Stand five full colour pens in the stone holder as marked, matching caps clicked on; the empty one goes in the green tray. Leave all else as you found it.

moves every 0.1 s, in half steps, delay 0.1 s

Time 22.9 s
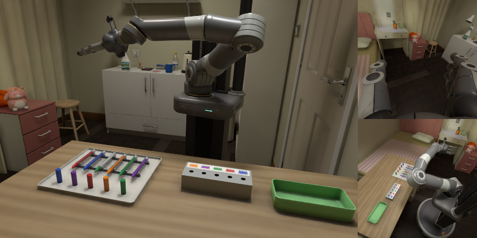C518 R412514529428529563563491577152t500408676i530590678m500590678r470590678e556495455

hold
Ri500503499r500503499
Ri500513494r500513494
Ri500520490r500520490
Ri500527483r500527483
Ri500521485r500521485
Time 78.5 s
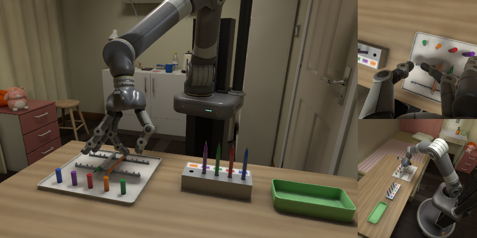C518 R467575407515593467401516502016t500479676i530622659m500518678r470622660e526459479

R463504520536510508500
R466504521536508508500
R469506518536508508500
R472508516536510508500
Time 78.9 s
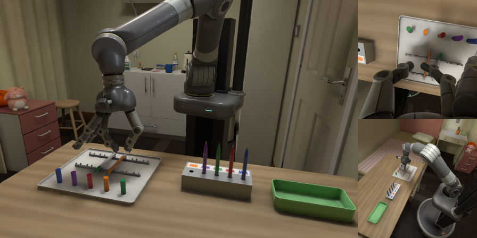C518 R458576412508599492401509513016t500479676i530622659m500518678r470622660e528467470

R476518515535510506500
R475528514532508506500
R480540510526506505500
R489546506518504504500
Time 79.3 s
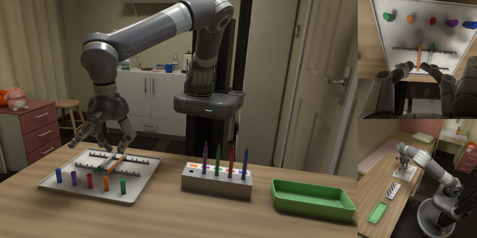C518 R452581416502598519402498521016t500479675i530622659m500518678r470622660e527482457

R495536504510502503500e502538476
R498522501507502502500
R502510499
R500506500
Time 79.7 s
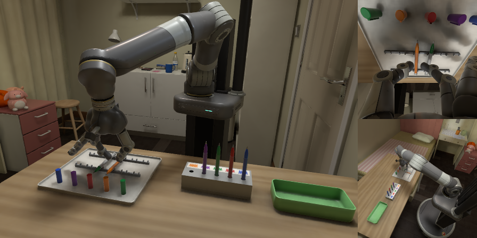C518 R452587416501597525403495522016t500479676i530622659m500518678r470622660e527488453

hold
hold
hold
R501512502
R501524502
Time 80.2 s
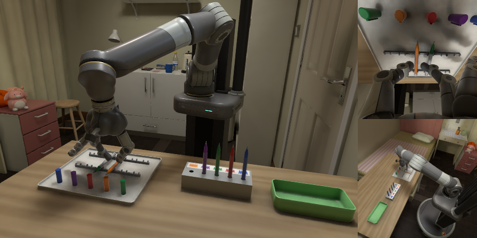C518 R451588417501597525403495522016t500479676i530622659m500518678r470622660e527488453

R500526503
R500522503
R500516500
R502510499
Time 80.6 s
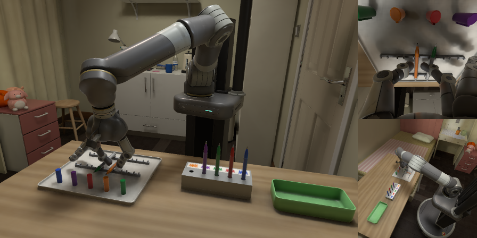C518 R452593417501597525403496522016t500479676i530622659m500518678r470622660e527491452

R500504500
Rm500501501
Rm500502501
hold
Rt500503500i500502498m500498501r500503497
Rt500504500m500497500
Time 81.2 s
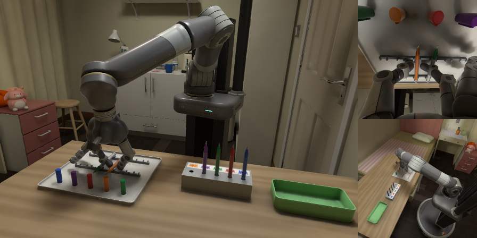C518 R452594417501597525403495522014t500480675i530622659m500517678r470622660e527491452

Rm500496500
Rt500499500i500503497m500495500
Rt500501500m500499500
Rt500505498i500502498m500494497r500502498
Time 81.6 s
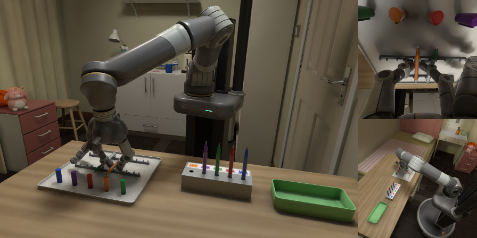C518 R452594417501597525403495522010t500481676i530621660m500514678r470621660e527491452

Rt500509496i500499501m500488494r500499501
Rt500512496i500495504m500484493r500495504
Rt500511496i500492506r500493506
Ri500492506r500492506
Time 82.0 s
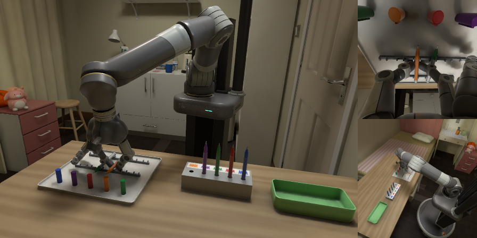C518 R452594417501597525403496522006t500483675i530616665m500513677r470616664e527491452

Ri500492506r500493505
Ri500493505
Ri500496503r500499501
R500498500
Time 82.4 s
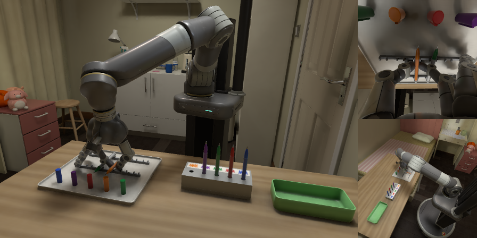C518 R452594417501597525403495522006t500483675i530607671m500513677r470607671e527491452

R500488500497500500500
R498476501494498499500
R498456501492498496500
R503438500488496494500
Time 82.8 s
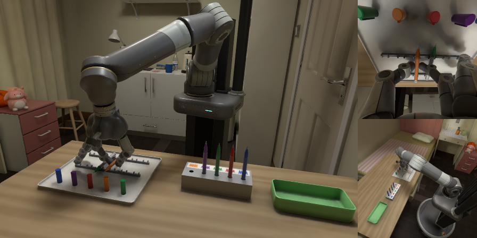C518 R452588417502598521402498521006t500483675i530607671m500513677r470608670e527486455

R514420502482494493500
R526412501480494493500
R532432499477494490500
R532460499474492489500e508446551
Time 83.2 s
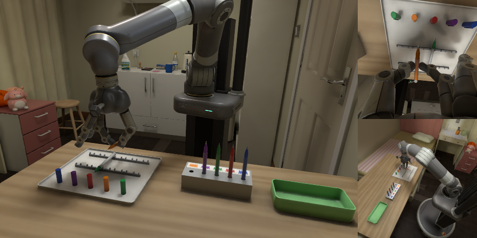C518 R457572416507600505402506516006t500483675i530607671m500513677r470608670e528471467

R526478501470490490500
R526484501467490490500
R526488501467492490500
R528490501467492490500
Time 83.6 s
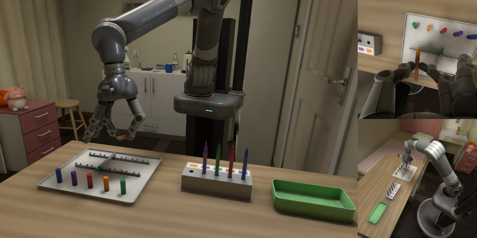C518 R463568416515597482401516506006t500483675i530607671m500513677r470608670e527460479

R536492501467492490500
R539494498466492491500
R543494498466492491500
R546494498467492492500
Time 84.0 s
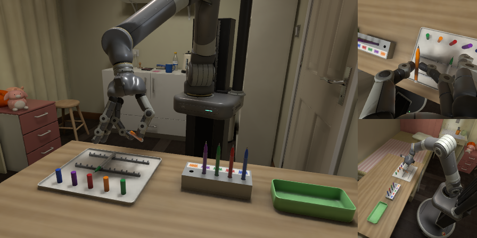C518 R470566415522590462403522496006t500483675i530607671m500513677r470608670e525454488

R546494498465492494500
R546494498465492494500
R546494498466492495500
R548496497465492496500
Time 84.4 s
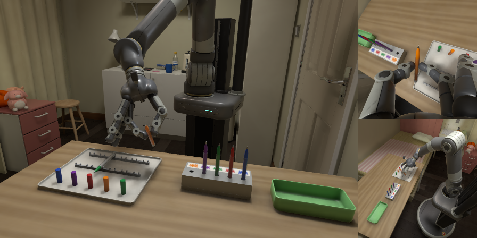C518 R481565414529576441404524484006t500483675i530607671m500513677r470608670e521448499

R550496497463492498500
R550496497464492499500
R549494496467490500500
R549496496466488501500
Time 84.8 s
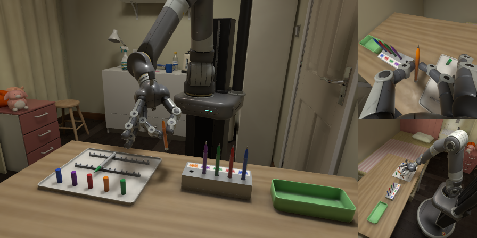C518 R492563412533558425406518472006t500483675i530607671m500513677r470608670e519447502

R546498495466488501500
R540498493466488501500
R539502486468490501500e492528443
R542506479471490502500e497532440
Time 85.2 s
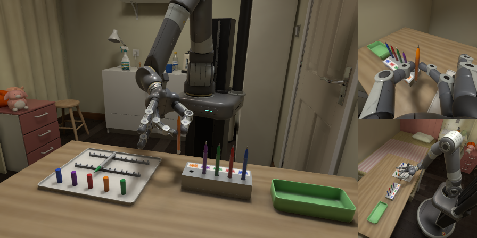C518 R503562410540536415409506460006t500483675i530607671m500513677r470608670e517451493

R540512470478492501500
R532516466486494501500
R520512473492496499500
R511508484494498499500
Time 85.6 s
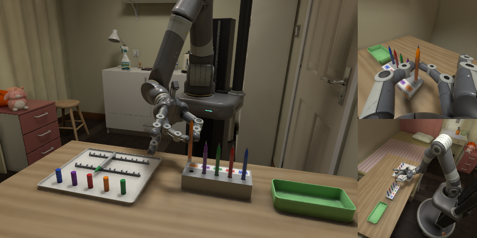C518 R510565403543526414411499455006t500483675i530607671m500513677r470608670e517457483

R504504492
R502502496
hold
hold
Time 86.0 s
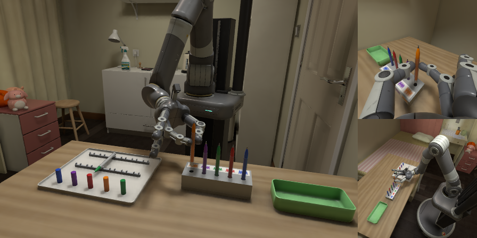C518 R511565402544525413411499455006t500483675i530607671m500513677r470608670e517458482

hold
R500510500
R500522500
R500524500500498497500
R500520500
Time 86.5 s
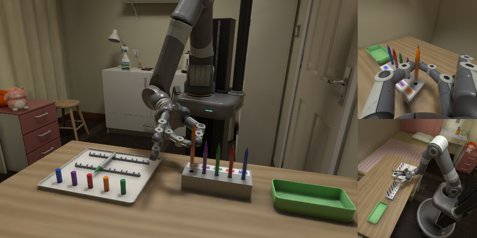C518 R511568402544525414411499455006t500483675i530607671m500513677r470608670e516461478

R500514500500500500500
R500510500
hold
hold
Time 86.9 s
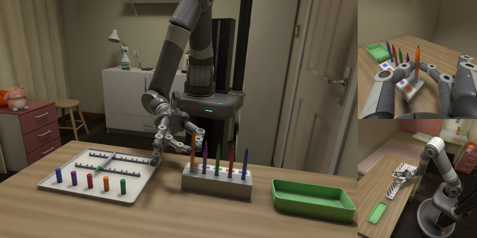C518 R511571402544525414411500454006t500483675i530607671m500513677r470608670e515463476

hold
R501512502
R501526502
R500532500
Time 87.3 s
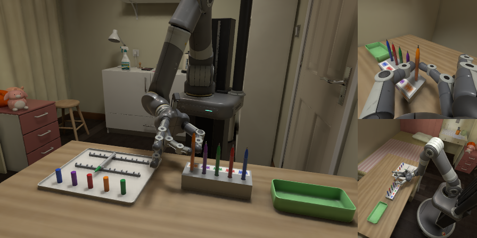C518 R511574402544525414411499454006t500483675i530607671m500513677r470608670e514465474

R500530500
R498522501
R500512500
R500506500
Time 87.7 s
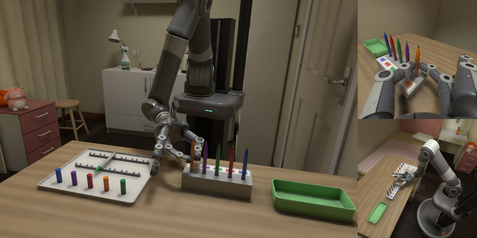C518 R511579402544525414411499454006t500483675i530607671m500513677r470608670e513469470

hold
R500500500
hold
Rt500507497m500488495
Rt500502499m500496498
R500502500t500499500m500501500
Rt500498500m500502500
R500502503t500497500m500503500
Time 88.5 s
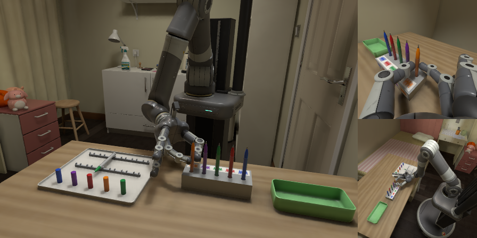C518 R511579402544525414411499454009t500482675i530607671m500514678r470608670e512469469

R498500504t500496500m500503500
R498496504m500503500
R493494510500502500500i500508494m500504500r500507495
R488492521502504499500i500511492r500512491
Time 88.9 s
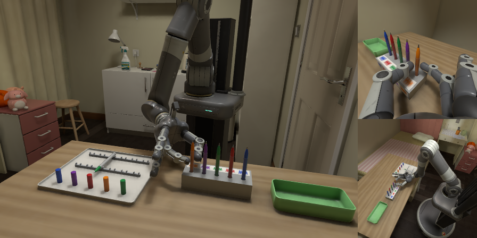C518 R510579403544525414411499454016t500478675i530607671m500518678r470608670e512468470

R476486535503506498500i500509493r500512491
R464482539504510495500r500509492
R457484520507520492500i500507494
R454488489510526490500i500508493r500505496
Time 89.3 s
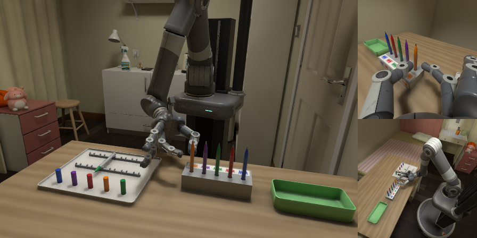C518 R504576410538526411408503461019t500478675i530616664m500520678r470619662e510464475

R454492459513530490500i500507494r500503497
R450494443514532489500t500499500m500501500
R449494438516534491500r500505496
R450494443515534494500r500503497
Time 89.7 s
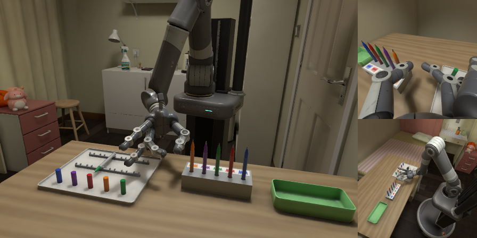C518 R492574401520532408402514483020t500477675i530624657m500521678r470618663e517461478

R451494452518536497500
R453494458519536498500r500505496
R458494467520534500500r500503497e541482524
R462494476521534502500
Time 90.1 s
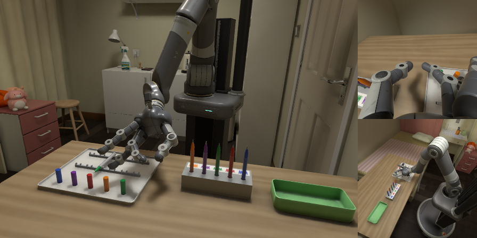C518 R483574392501542409402518507021t500477675i530624657m500521678r470618663e522459481

R466494485521534504500r500505496
R467494492520534507500r500504497
R472498496520532510500
R476502498520532510500r500505496
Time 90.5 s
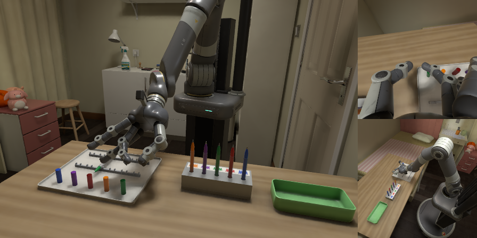C518 R473573388476556421408512536021t500477675i530624657m500521678r470620661e532455486

R480510500520532510500r500504496e581524482
R482518499518530511500e607546462
R488530497513524510500r500503497e598560454
R490542497508516507500r500505496e575562454
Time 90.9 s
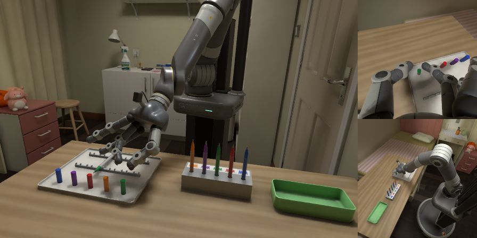C518 R468576389457564436417500556021t500477675i530624657m500521678r470621660e549463479

R493536500504510505500e551548464
R499522498r500503497e532532479
R502510499502502503500
R500506500
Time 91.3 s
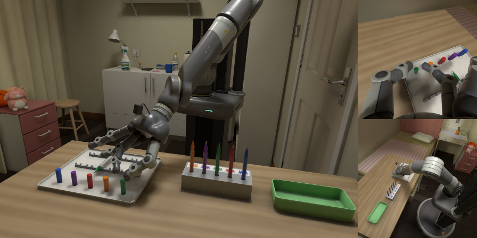C518 R467583389451564441421496561021t500477675i530624657m500521678r470625657e557471474

hold
hold
hold
R501512502
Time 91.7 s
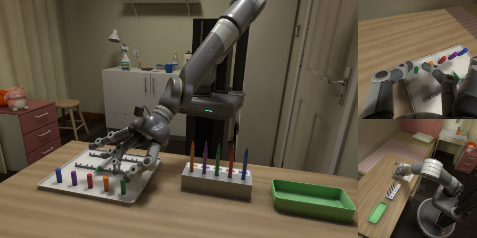C518 R467583389451564442421495561021t500477675i530624657m500521678r470625657e557471474

R500524503e517524482
R500526503e520530480
R500522500e515526484
R500516500e512520489
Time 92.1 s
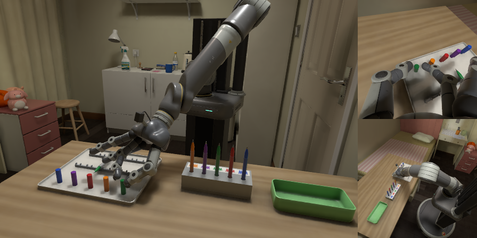C518 R467589389451564442421495561021t500477675i530624657m500521678r470625657e560476470

R500510500e510514493
hold
hold
hold
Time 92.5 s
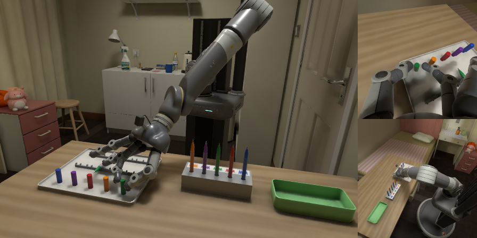C518 R467590389451564442421495561021t500477675i530624657m500521678r470625657e562478469

Rt500503500m500497500
Rm500496500
Rt500504500m500496500
Rt500504500m500496500
Rm500496500
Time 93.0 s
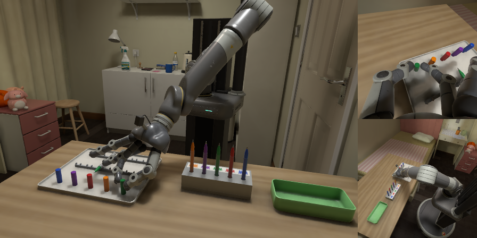C518 R467590389450564442421495561014t500480675i530624657m500517678r470625657e562478469

Rt500504500m500496500
Rt500501500m500498499
Rt500504498i500496503m500492496r500496504
Rt500508496i500493506m500485493r500493506
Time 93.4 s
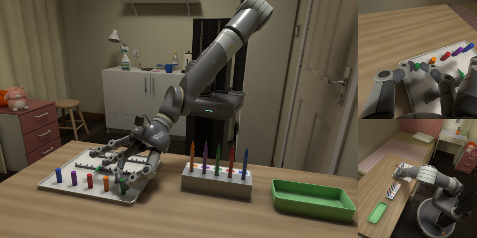C518 R467590389451564442421495561011t500482676i530624657m500516678r470625657e562478469

Rt500510496i500492506m500484494r500493506
Rt500510496i500492506r500492506
Ri500492506r500492506
Ri500492505r500492506
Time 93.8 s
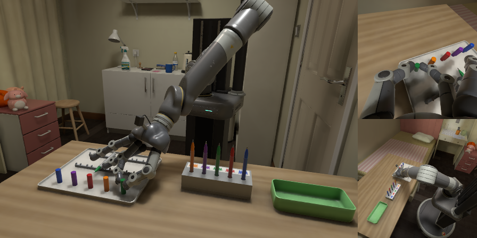C518 R467590389451564442421495561008t500482675i530614666m500514677r470615665e562478469

Ri500492505r500492505
Ri500492505r500492505
R500498500i500492505r500492505
R500488500i500492505r500492505
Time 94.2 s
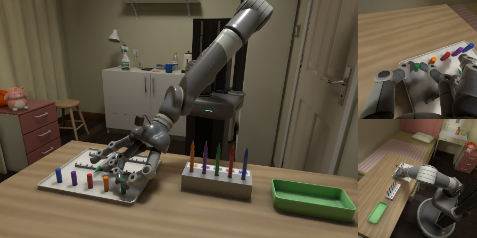C518 R467590389451564442421495561008t500482675i530604672m500514677r470605671e562478469

R500474500499498498500i500492504e500484513
R498456501500496500500e498472524
R501438502500496500500e493458538
R506416501500494500500i500498501m500486494e486440558
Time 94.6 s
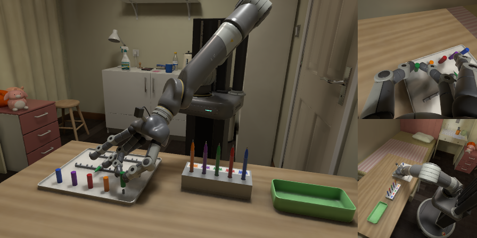C518 R467580389452564440420496560008t500482675i530596676m500514677r470599675e561472475

R514404502500490500500
R529408506500488500500
R542424509500484500500
R543448508500474500500
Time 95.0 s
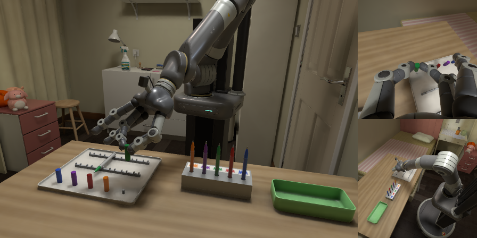C518 R473561390458564436414495552008t500482675i530595676m500514677r470599675e554456493

R539466506500466500500
R539476508500464500500
R547480510500462500500
R557484510500462500500
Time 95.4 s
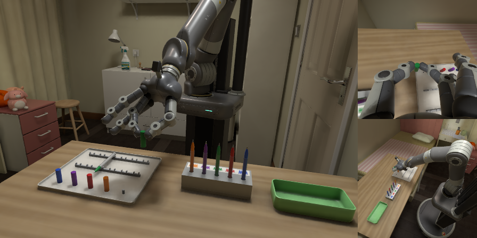C518 R483554391476564427404495527008t500482675i530595676m500514677r470599675e542447505

R561486512500462500500e440476550
R564488512500462500500e444480545
R566488511500462500500
R567488510502462499500
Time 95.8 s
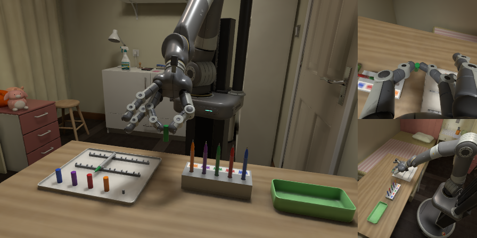C518 R498551394497564423400493499008t500482675i530595676m500514677r470599675e532443515

R566488511502464499500
R560490510500464500500
R559492508500462500500
R562496509502466499500
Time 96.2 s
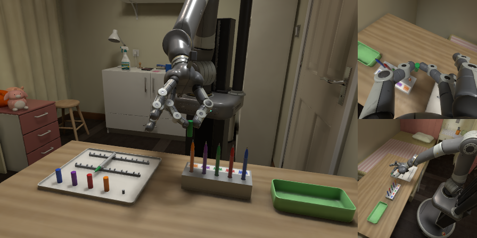C518 R510549395515564424404493475008t500482675i530595676m500514677r470599675e529442519

R562500509502472499500
R558504507502480499500
R550510507500488500500
R536508505500494500500
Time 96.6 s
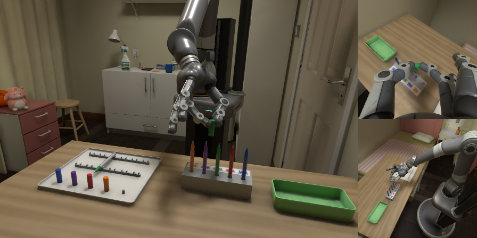C518 R524549397529564429410493457008t500482675i530595676m500514677r470599675e529442519

R522504503500496497500
R510504500
R503504500500498500500
hold
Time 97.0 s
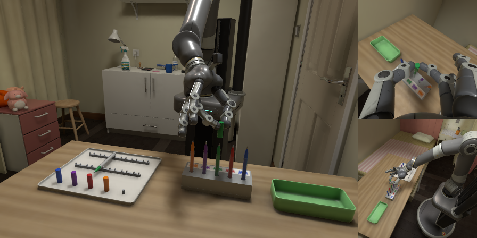C518 R528550398531564430411494455008t500482675i530595676m500514677r470599675e530442518

hold
hold
R500514500499500498500
R500528500
R500536500
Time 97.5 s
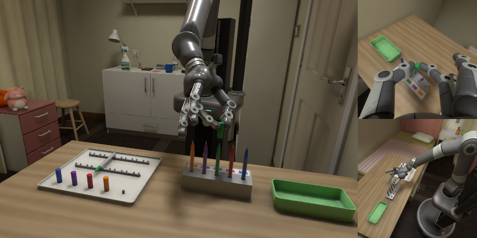C518 R528552398532564430411494454008t500482675i530595676m500514677r470599675e530443517

R500538500
R498534501e526512465
R500528500
R501520502
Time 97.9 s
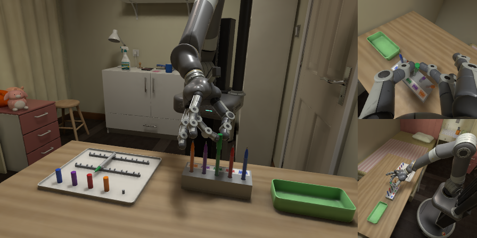C518 R528560398532564430411494454008t500482675i530595676m500514677r470599675e536446508

R500514500
R500510500
R500508500
hold
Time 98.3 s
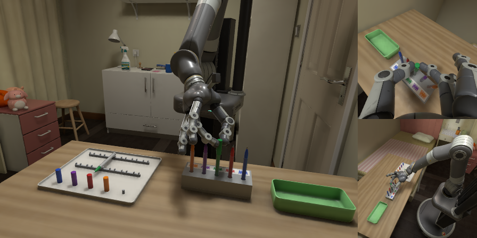C518 R528563398532563430411494454008t500482675i530595676m500514677r470599675e537446506

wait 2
R500502500t500505498m500493497
Rt500499500m500499500
R500500500t500498500m500501500
Rt500497500m500502500
R500498500t500497500m500503500
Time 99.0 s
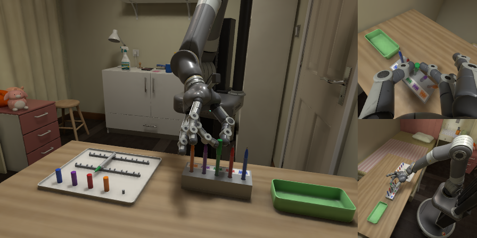C518 R528563398532563430411494454012t500480675i530595676m500516677r470599675e537446506

R500494500
R500486500500502500500t500499500i500507497m500503500r500506497
R497476500500504500500t500499500i500517491m500503500r500514491
R487460500500506500500i500520487r500517488
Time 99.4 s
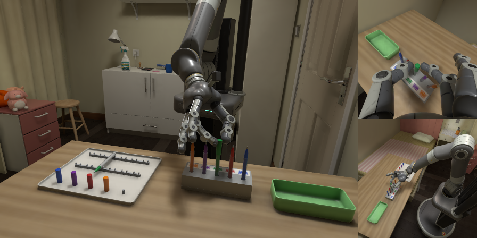C518 R528561398531564429411494455017t500478675i530599675m500518677r470603673e536446507

R474454499500510500500t500499501i500519487r500515489
R452476496500520500500i500514490r500512490
R432504493502528499500i500509493m500501501r500508494
R417520492502530499500r500505496
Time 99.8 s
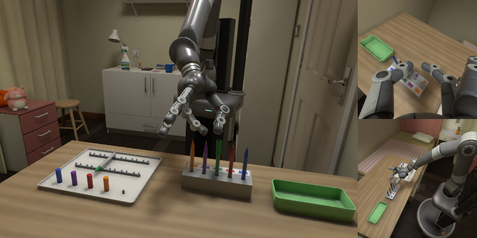C518 R520555397523564426406494466020t500477676i530622659m500520678r470621660e531443515

R407524492500530500500i500502498
R401526492500530500500
R403526490500530500500i500501499
R403526490500530500500i500503497e524524442
